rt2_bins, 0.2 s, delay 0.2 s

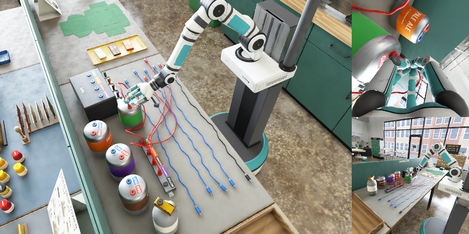R 772 -62 216, 91 -7 -41, 34 -44 83, 9, tips 0 -5 142, 6 3 141, 10 12 147, -5 16 145, -11 6 142. Base. Camera 1008 910 1285, -30 -56 -78, -88 47 0

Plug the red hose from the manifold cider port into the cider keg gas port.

0 129 128 129 128 128 128 243 128 128 128 128 128 128 128 128 128 128 128 128 128 128 128 128 128 128
